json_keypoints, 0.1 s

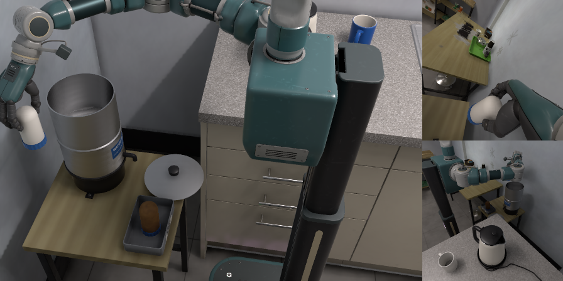R 630 18 389, 0 0 -100, 37 93 0, 43, tips 15 17 124, 25 76 125, 6 74 125, -10 43 56, -22 42 50. Base. Camera 84 771 1189, 9 -68 -72, -99 -15 2
{"arm": {"points": [630.0, 17.4, 509.2, 618.5, -11.6, 389.1, 641.9, 46.7, 389.2], "thumb": [15.1, 16.9, 124.4], "index": [24.7, 75.8, 125.3], "middle": [5.6, 73.7, 125.2], "ring": [-10.3, 43.1, 55.7], "little": [-21.9, 41.6, 50.4]}, "base": [0.0, 0.0, 0.000]}

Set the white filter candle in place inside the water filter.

{"arm": {"points": [624.7, 3.0, 546.6, 625.4, -20.8, 426.5, 624.1, 27.3, 426.6], "thumb": [18.1, 53.8, 112.4], "index": [22.2, 56.4, 120.6], "middle": [5.4, 55.9, 119.3], "ring": [-10.5, 43.4, 55.5], "little": [-21.4, 41.6, 50.3]}, "base": [-0.1, 0.0, 0.000]}
